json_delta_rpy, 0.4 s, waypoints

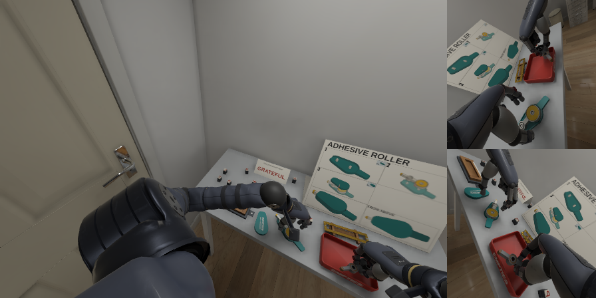R 515 -60 869, 0 0 -100, 56 83 0, 0, tips 16 36 124, 16 58 125, 7 45 63, -10 43 56, -22 41 51. L 455 135 868, 0 0 -100, -89 46 0, 62, tips 15 -8 125, 24 -85 125, 6 -85 125, -10 -41 61, -21 -39 56. Camera 102 68 1435, 47 63 -63, 80 -60 0

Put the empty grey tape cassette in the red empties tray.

{"right": {"position": {"x": -0.3, "y": 0.4, "z": 0.6}, "thumb": {"thumb_x": 1.1, "thumb_y": 15.1, "thumb_z": -5.1}, "index": {"index_x": 2.6, "index_y": -15.3, "index_z": -6.1}, "middle": {"middle_x": 0.0, "middle_y": -0.5, "middle_z": 0.3}, "ring": {"ring_x": -0.1, "ring_y": 0.3, "ring_z": -0.4}, "little": {"little_x": 0.4, "little_y": 0.0, "little_z": 0.1}}, "left": {"position": {"x": -37.3, "y": 42.7, "z": 4.9}, "rotation": {"roll": -0.3, "pitch": 0.2, "yaw": -15.2}, "grip": 0.70, "thumb": {"thumb_x": 0.1, "thumb_y": 2.7, "thumb_z": -0.1}, "index": {"index_x": 0.0, "index_y": -2.2, "index_z": -0.1}, "middle": {"middle_x": 0.0, "middle_y": -1.9, "middle_z": 0.0}, "ring": {"ring_x": 0.0, "ring_y": 0.1, "ring_z": 3.4}, "little": {"little_x": 0.7, "little_y": 0.3, "little_z": 3.3}}}
